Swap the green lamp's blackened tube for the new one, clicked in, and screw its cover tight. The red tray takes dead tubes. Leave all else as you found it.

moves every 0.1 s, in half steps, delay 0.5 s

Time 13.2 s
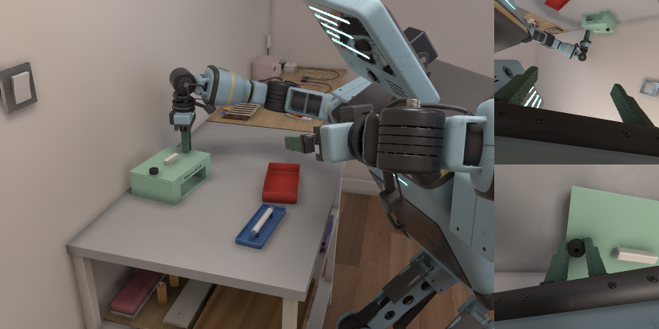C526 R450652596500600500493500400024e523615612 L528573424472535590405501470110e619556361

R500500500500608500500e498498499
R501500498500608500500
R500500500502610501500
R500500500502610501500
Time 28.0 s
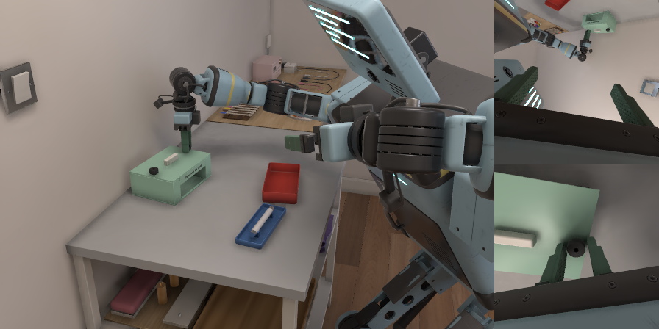C526 R450652596500600500517500598032e523617612 L528573424472535590405501470110e619556361

R500500500502610501500
R500500500502610501500
R500500500500608500500
R500500500500610500500
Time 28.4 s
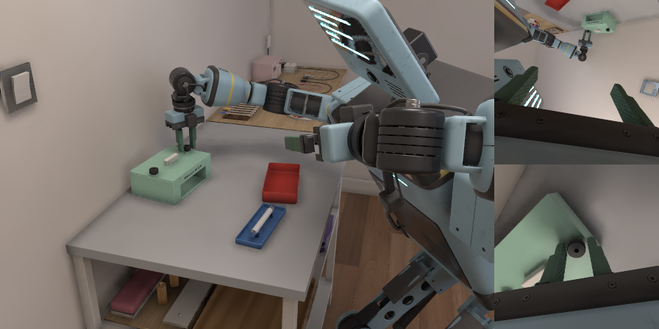C526 R450652596500600500585500553032e523616612 L528573424472535590405501470110e619557361

R500502500500602500500
R500500500500564500500
R500500500
hold
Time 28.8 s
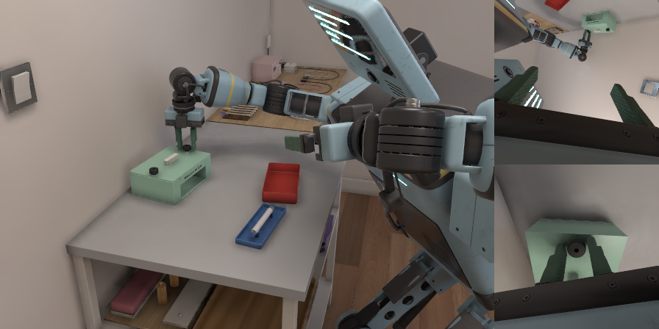C526 R450652596500600500593500464032e523617612 L528573424472535590405501470110e619557361

R500500500500500500500
hold
R500500500500498500468
R500500500500488500500
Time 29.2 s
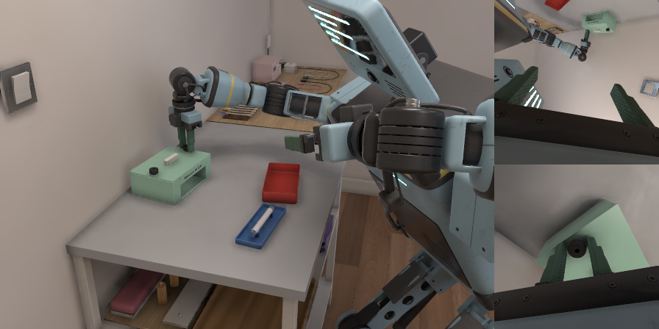C526 R450652596500600500565500424032e523618611 L528573424472535590405501470110e619557361

R500500500500472500500
R500500500500440500500
R500500500500408500500
R500500500500394500500
R500500500500390500500
R500500500498390499500
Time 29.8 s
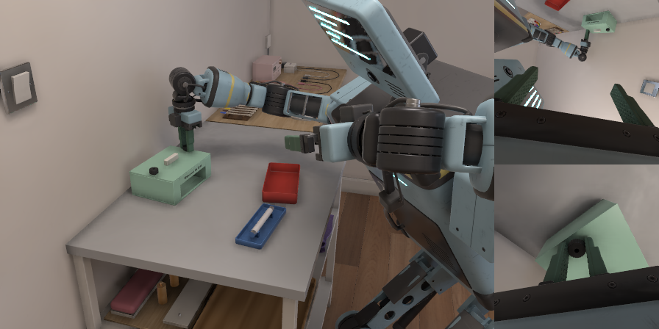C526 R450652596500600500569500428025e522618611 L528573424472535590405501470110e619557361

R500500500498390499500
R500500500500390500500
R500500500500390500500
R502500501499390497500
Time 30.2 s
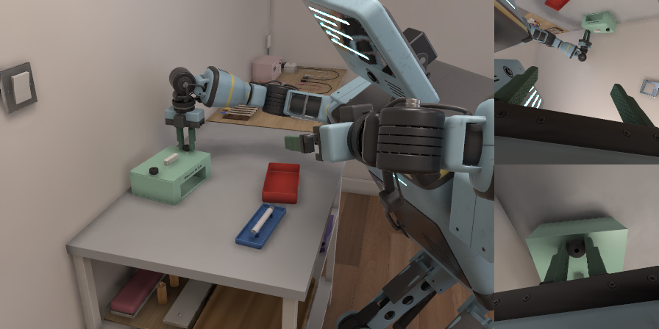C526 R450652596500600500599500488025e523618612 L528573424472535590405501470110e619557361

R502500501501390498500e503488503
R502500501500390500500
R502500501501390498500
R502500501501390498500
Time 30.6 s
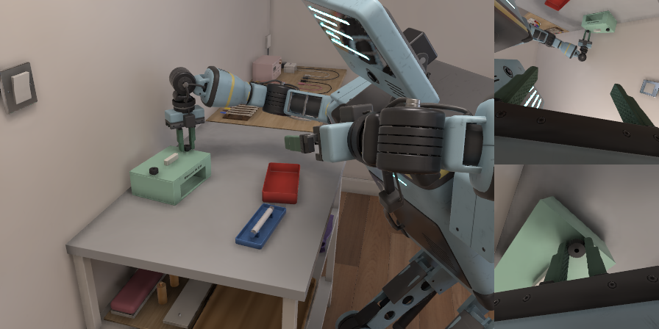C526 R450652596500600500582500557024e523617612 L528573424472535590405501470110e619557361

R502500501501390498500
R502502501501390498500
R502502501501390498500
R502502501501390498500
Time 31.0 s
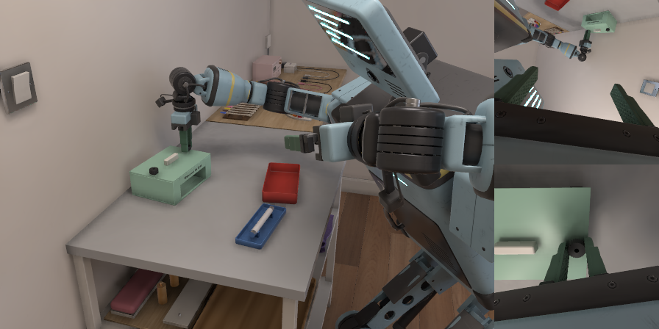C526 R450652596499600500513500599024e523616612 L528573424472535590405501470110e619556361

R502502501501390498500
R502502501501390498500
R501502503501390498500
R501502503501390498500
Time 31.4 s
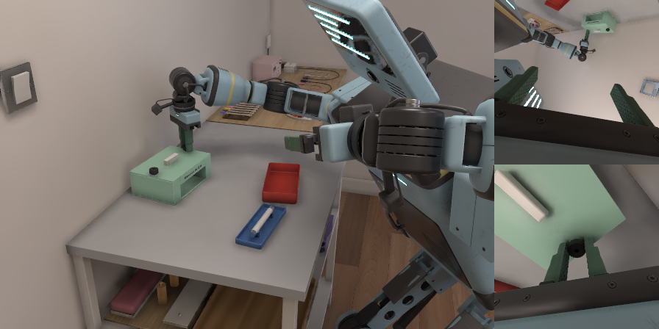C526 R450652596500600500435500576024e523615612 L528573424472535590405501470110e619556361

R499502502501390498500
R499502502501390498500
R499502502501390498500
R499502502501390498500
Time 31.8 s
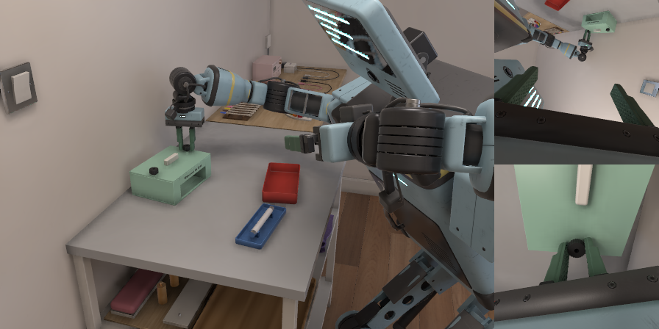C526 R450651596499600500400499503024e523615612 L528573424472535590405501470110e619556361

R500502500501398498500
R500502500501438498500
R500502500501478498500
hold
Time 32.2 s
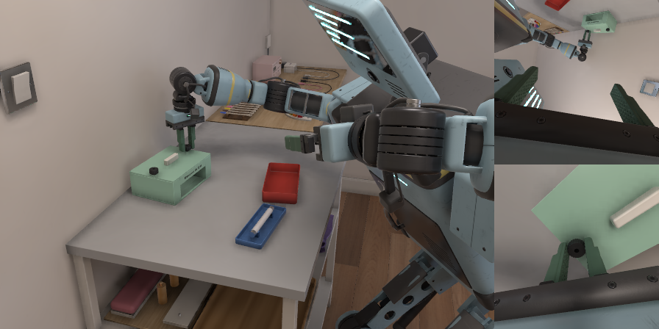C526 R450651596499600500431499428024e523615612 L528573424472535590405501470110e619556361

hold
R500502500500512500510
R500500500500528500507
R500500500502560501500
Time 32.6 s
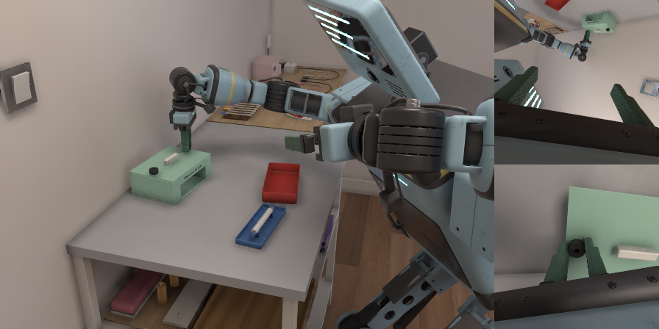C526 R450651596500600500493500400024e523615612 L528573424472535590405501470110e619556361

R500500500502592501500e498496499
R500500500500608500500
R500498500500610500500
R500500500500610500500
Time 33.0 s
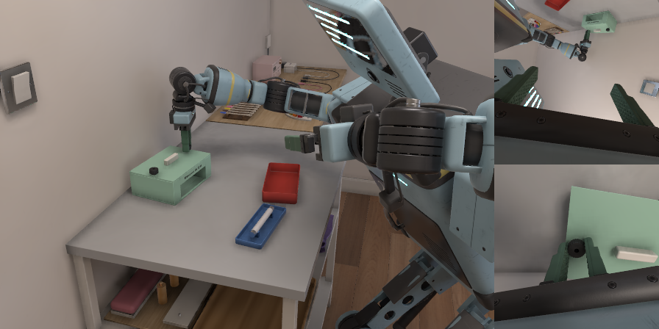C526 R450651596500600500490500401027e523615612 L528573424472535590405501470110e619556361

R500500500500610500500
R500500500500610500500
R500500500502610501500
R500500500502610501500
